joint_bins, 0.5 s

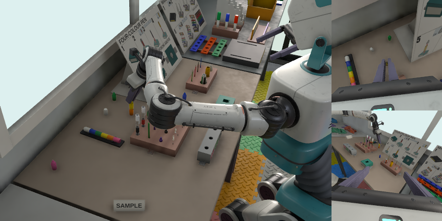R joints 15 51 19 115 -71 83 -42, 440 -246 184, 39 83 -40, 92 -39 10, 128. L joints 105 60 -102 95 -102 74 51, 584 378 79, 42 11 -90, 25 -97 0, 10. Torso joints 199. Base. Camera -415 1012 930, 61 -50 -61, -61 -79 4

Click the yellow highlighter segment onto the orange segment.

129 128 126 128 128 128 128 255 120 128 126 126 126 123 127 0 128 128 128 128
